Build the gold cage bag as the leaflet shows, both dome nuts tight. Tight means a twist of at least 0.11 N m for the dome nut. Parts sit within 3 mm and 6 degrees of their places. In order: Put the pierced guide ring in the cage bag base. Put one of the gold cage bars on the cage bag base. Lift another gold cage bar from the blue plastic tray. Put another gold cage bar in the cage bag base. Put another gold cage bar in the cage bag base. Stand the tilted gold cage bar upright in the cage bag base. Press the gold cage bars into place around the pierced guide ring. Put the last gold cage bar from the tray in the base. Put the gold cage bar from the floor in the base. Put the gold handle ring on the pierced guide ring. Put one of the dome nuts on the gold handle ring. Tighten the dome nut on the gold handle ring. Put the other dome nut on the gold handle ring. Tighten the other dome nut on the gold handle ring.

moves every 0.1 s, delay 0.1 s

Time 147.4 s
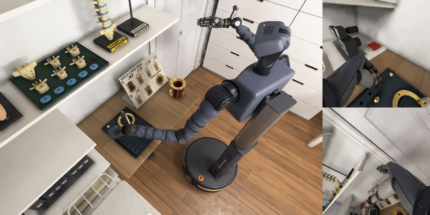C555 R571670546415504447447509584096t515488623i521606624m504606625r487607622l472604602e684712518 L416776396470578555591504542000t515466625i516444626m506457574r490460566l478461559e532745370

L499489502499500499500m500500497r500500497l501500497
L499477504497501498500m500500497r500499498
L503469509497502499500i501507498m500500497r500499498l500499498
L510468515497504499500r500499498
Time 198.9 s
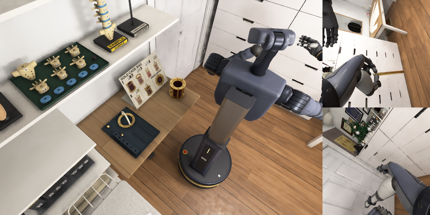C555 R726678515419504559559508580096t515488623i521606624m504606625r487607622l472604602e742720398 L686731525513582556401506515000t518464606i519443608m507456564r490458557l478459552e598742511

L500500501 B500500557
R499500501 L499500500500499500500 B500500563
L498499500 B500500568
B500500572
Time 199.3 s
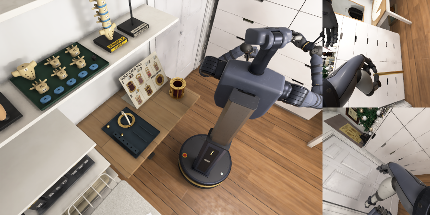C555 R706679534410504544544509589096t515488623i521606624m504606625r487607622l472604602e742720420 L665731537503582557400506496000t518464606i519443608m507456564r490458557l478459552e582742508

B500500576
B500500579
B500500582
R499499499 B500500584
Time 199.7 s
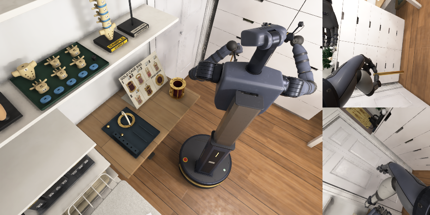C555 R675679552403504522522509597096t515488623i521606624m504606625r487607622l472604602e737720449 L635731545490582556404506474000t518464606i519443608m507456564r490458557l478459552e561742498

L499500500 B500500585
B500500586
B500500585
B500500584
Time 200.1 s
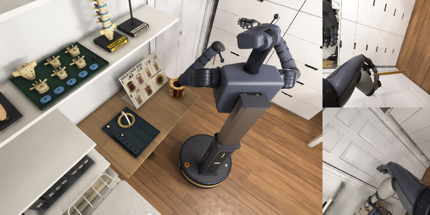C555 R638678563400504497497509600096t515488623i521606624m504606625r487607622l472604602e724720478 L601731547476582552413506450000t518464606i519444608m507456564r490458557l478459552e541742482

B500500582
B500500579
B500500576
B500501572
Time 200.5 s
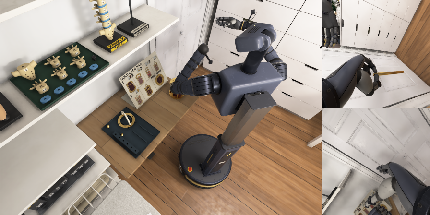C555 R601678564404504473474509596096t515488623i521606624m504606625r487607622l472604602e704720503 L569731540464582544428506431000t518464606i519444608m507456564r490458557l478459552e526742463

B499501567
B499501561
L502499499 B500501556
B500501550
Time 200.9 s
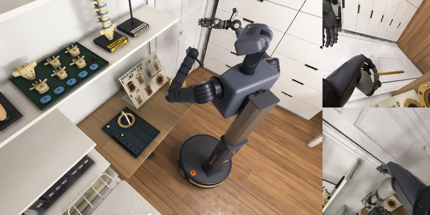C555 R572678558411504455455509589096t515488623i521606624m504606625r487607622l472604602e684720519 L545731528456582537442506418000t518464606i519444608m507456564r490458557l478459552e517742444

R501500501 B500501543
B500501536
B500501528
R502500500 B500501521
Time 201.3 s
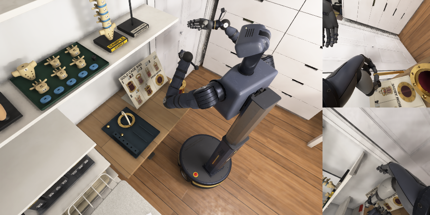C555 R554678552417504444445509583096t515488623i521606624m504606625r487607622l472604602e669720528 L531731519452582531453506412000t518464606i519444608m507456564r490458557l478459552e514742431

L501500501 B500501513
L502500501
hold
hold
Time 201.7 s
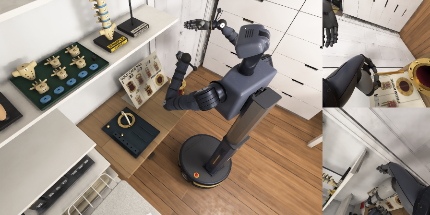C555 R549678551419504442442509581096t515488623i521606624m504606625r487607622l472604602e664720530 L528731517451582529456506411000t518464606i519444608m507456564r490458557l478459552e513742427

hold
hold
hold
L502508501501500501500 B500500500
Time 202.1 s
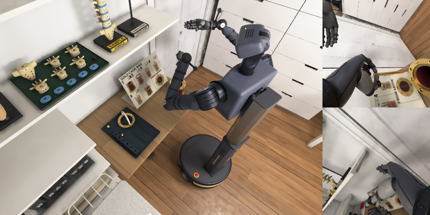C555 R550678551419504442442509581096t515488623i521606624m504606625r487607622l472604602e664720530 L528731517451582529456506411000t518464606i519443608m507456564r490458557l478459552e513742427

L504517503502500503500
L505522503502500504500
L505521503502500503500
L504519502502500502500
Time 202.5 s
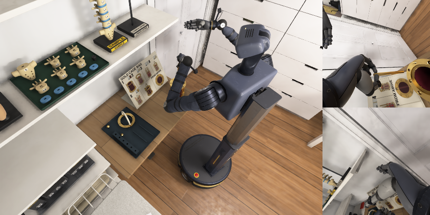C555 R550678551419504442442509581096t515488623i521606624m504606625r487607622l472604602e664720530 L530738518448579531455506411000t518464606i519444608m507456564r490458557l478459552e515745424

L502516501502500502500
L501512500
L500507500
L500503500
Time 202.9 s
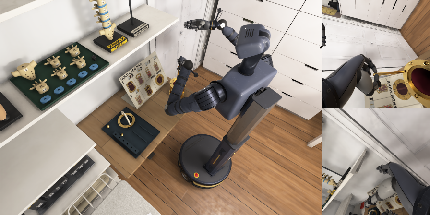C555 R550678551419504442442509581096t515488623i521606624m504606625r487607622l472604602e664720530 L530744519446578533455507411000t518464606i519444608m507456564r490458557l478459552e516747421

hold
hold
L500500500
hold
L500502500
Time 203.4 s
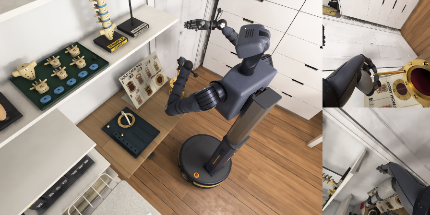C555 R550678551419504442442509581096t515488623i521606624m504606625r487607622l472604602e664720530 L530745519446578533455507411000t518464606i519444608m507456564r490458557l478459552e516748420

L501504501
L500505501
L500505500
L500506500
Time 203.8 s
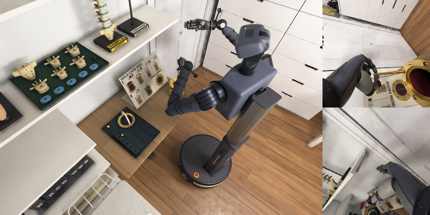C555 R550678551419504442442509581096t515488623i521606624m504606625r487607622l472604602e664720530 L530746519446578533455507411000t518464606i519444608m507456564r490458557l478459552e517748420

L500505500
L500503500
hold
hold
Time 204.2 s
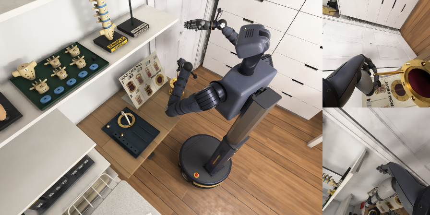C555 R550678551419504442442509581096t515488623i521606624m504606625r487607622l472604602e664720530 L530748519446578533455507411000t518464606i519444608m507456564r490458557l478459552e517749419

hold
L500511499t500498500
L500523499t500499500i500503498m500500501r500500501l501501501
L500533499i500502499m500500502r500500502
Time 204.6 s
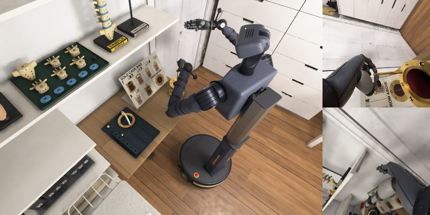C555 R550678551419504442442509581096t515488623i521606624m504606625r487607622l472604602e664720530 L530752519446578533455507411000t518464606i519444608m507456564r490458557l478459552e517749418

L500536500500501501500m500500503l501501502
L501532499i500501499m500500503r500501502l500500502
L500523499m500500503r500501502l500500502
L500516500r500501502
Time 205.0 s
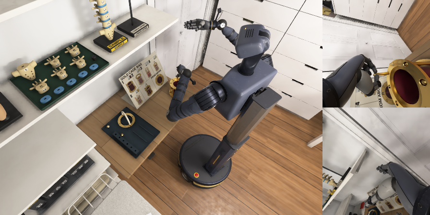C555 R550678551419504442442509581096t515488623i521606624m504606625r487607622l472604602e664720530 L531765519446577533454506411000t518464607i519444608m507456568r490459560l479460554e519752412

L500513500m500500502l500501502
L501507500r500500501
hold
Lm500500501r499500501
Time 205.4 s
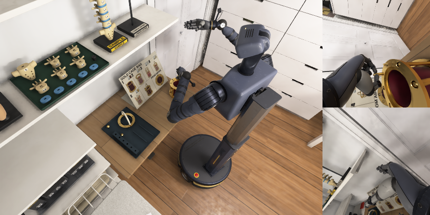C555 R550678551419504442442509581096t515488623i521606624m504606625r487607622l472604602e664720530 L531770519446577533454506411000t518464606i519443607m507456570r490459562l478461556e521753410

hold
Lt500499500i500501500r500500501
Lt500499500r501500500
Lt500501500i500499500m500500499
Lt500503500i500498500r500500499
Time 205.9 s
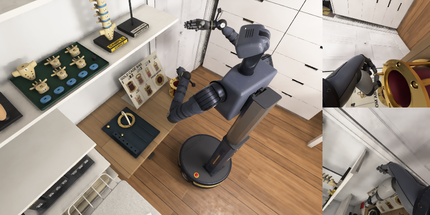C555 R550678551419504442442509581096t515488623i521606624m504606625r487607622l472604602e664720530 L531770519446577533454506411000t518464607i518443608m507456570r490459563l478461557e521753410

Lt500504500i500496499
Lt500505500i499493500m500500502r500500501l500500501
Lt500504500r500500502l500500502
Lm500500504
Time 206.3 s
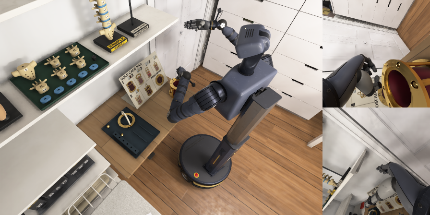C555 R550678551419504442442509581096t515488623i521606624m504606625r487607622l472604602e664720530 L531770519446577533454506411006t518468607i518439607m507456570r490459562l478461557e521753410

L500498500r499500502
L500492499l501500501
L499484499r500500502
L495478495
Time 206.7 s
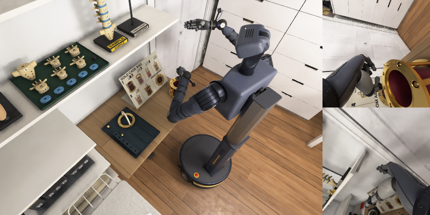C555 R550678551419504442442509581096t515488623i521606624m504606625r487607622l472604602e664720530 L531768519446577533455506411010t518470606i518435608m507456574r490459565l478461559e520753410

L492475491
L492479490
L494485493
L497492496
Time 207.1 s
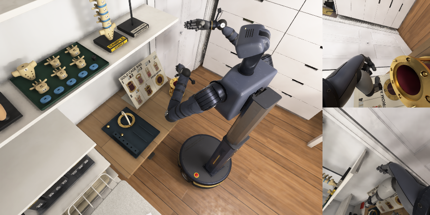C555 R550678551419504442442509581096t515488623i521606624m504606625r487607622l472604602e664720530 L528759516446577533454506411010t518470606i518435608m507456574r490459566l479461559e517751410

hold
hold
hold
hold
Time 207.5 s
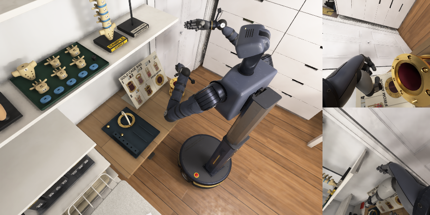C555 R550678551419504442442509581096t515488623i521606624m504606625r487607622l472604602e664720530 L527757515446577533454506411010t518470606i518435608m507456574r490459566l479461559e516751410

Lt500503504i499496506m499500505
Lt500514514i498484515m499496522
Lt501525518i502470517m497475543
Lt499534512i505469510m499452545
L500500500t499528503i505479502m498444528
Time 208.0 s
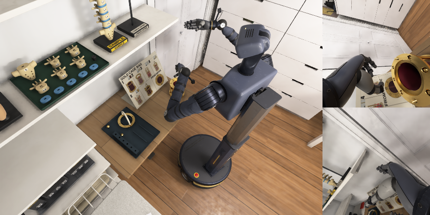C555 R550678551419504442442509581096t515488623i521606624m504606625r487607622l472604602e664720530 L527757515446577533455506411047t518489623i517411626m504444609r490459566l479461559e516751410

Lt497517498i505489498m503464507
Lm502481499
hold
hold
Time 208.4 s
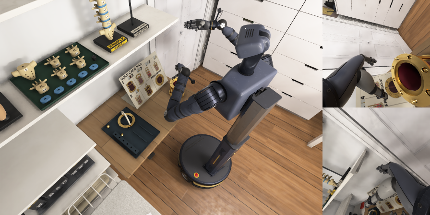C555 R550678551419504442442509581096t515488623i521606624m504606625r487607622l472604602e664720530 L527757515446577533454506411096t515512623i523395625m506396625r490459566l479461559e516751410

hold
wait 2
L490502492504493500500t500490502i500505501m500506501
L480505483508486501500t500483502i500512501m500513501
L471507474511479502500t500484501i500511500m500512500
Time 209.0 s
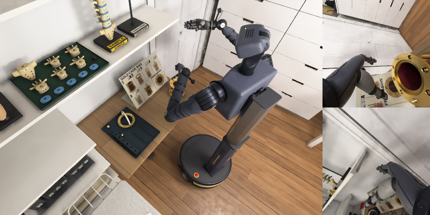C555 R550678551419504442442509581096t515488623i521606624m504606625r487607622l472604602e664720530 L526757514445577533458508410096t515510623i523396625m506395625r490459566l479461559e516751408

L466508470513475503500t500489500i501507499m500511500
L463509468514473503500t500490499i501508499m500511499
L461509469515473503500t500493500i500511500m500512500
L461509469515473503500t500494500i500512500m500512500
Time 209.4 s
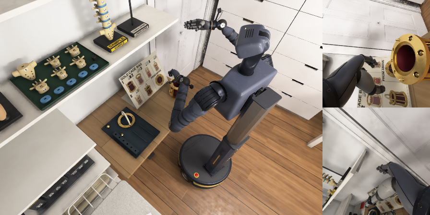C555 R550678550419504442442508581096t515488623i521606624m504606625r487607622l472604602e664720530 L512760501432569525490524404067t515492624i524410625m506411625r490459566l479461559e525757393

L461510468515472504500t500496500i500505500m500505500
L461510468514472504500t500497500i500505500m500504500e530507485
L461509469514472503500t500497500e525505492
L460509469515472503500t500499500i500502500r500500499e521504499
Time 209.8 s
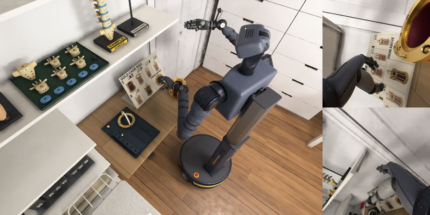C555 R550678551419504442442508581096t515488623i521606624m504606625r487607622l472604602e664720530 L495764487422562510525545414050t515486624i524420625m506421625r490459566l479461559e538761382

L460509469515472503500t500499500r500501500e518504504
L460509469515472503500t500499500e510503509
L460509469514471503500e495500512
L459509469514471503500e490500516
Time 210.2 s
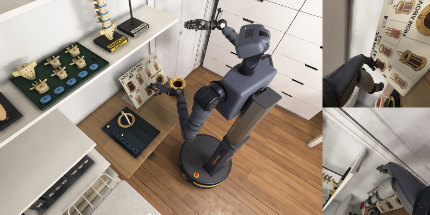C555 R550678551419504442442509581096t515488623i521606624m504606625r487607622l472604602e664720530 L478767472420559491552563442047t515484624i524422626m506423625r490460566l479461559e545763383

L458508469515472503500e486499518
L459508470515472503500e484497520
L458507469515472503500e485497524
L458508469514472502500e486496526
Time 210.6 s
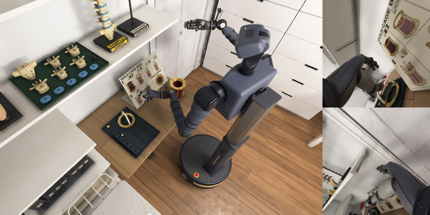C555 R550678551419504442442509581096t515488623i521606624m504606625r487607622l472604602e664720530 L462771458424559471565574482047t515484624i524422626m506423625r490460566l479461559e539762389

L459508469514472502500e481493526
L460507470514473502500e476490526
L461507471514474502500e477489526
L469505476511479502500
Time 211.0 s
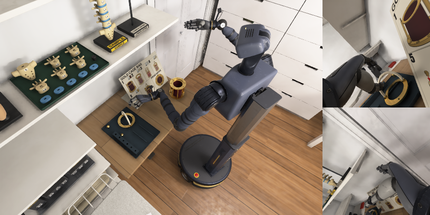C555 R550678551419504442442509581096t515488623i521606624m504606625r487607622l472604602e664720530 L445775443437564456560576524047t515484624i524422626m506423625r490460566l479461559e530759399

L478503483508485501500
L489501491504492500500
L497500497
hold
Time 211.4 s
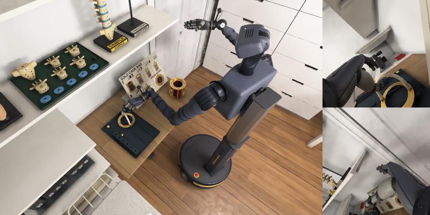C555 R550678551419504442442509581096t515488623i521606624m504606625r487607622l472604602e664720530 L435776435446568451550573546047t515484624i524422626m506423625r490460566l479461559e524756407

hold
L496504497t500496500i500505500m500504500
L492509494t500495500m500505500
L490511492i500505500m500505500
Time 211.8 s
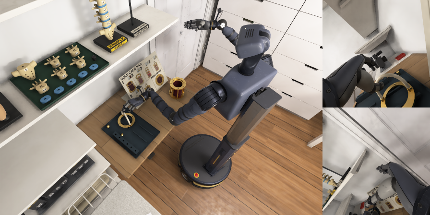C555 R550678551419504442442509581096t515488623i521606624m504606625r487607622l472604602e664720530 L435777434446568450550573546045t515483624i524423626m506424625r490460566l479461559e524756407

L491510492t500496500i500506500m500505500
L492509492500500501500t500496500i500505500m500505500
L493509493t500496500i500506500m500505500
L496506496t500496500i500506500m501505500
